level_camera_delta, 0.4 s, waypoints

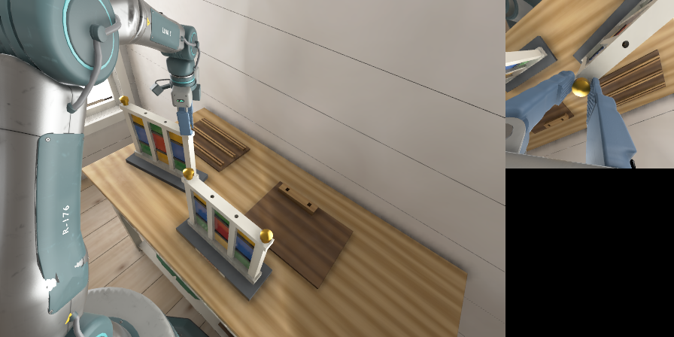R -152 485 613, 0 100 0, -6 0 100, 26. Base. Camera 1500, 8 73 68, 99 -11 0

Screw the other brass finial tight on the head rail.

R508499496501576500474 B500500500
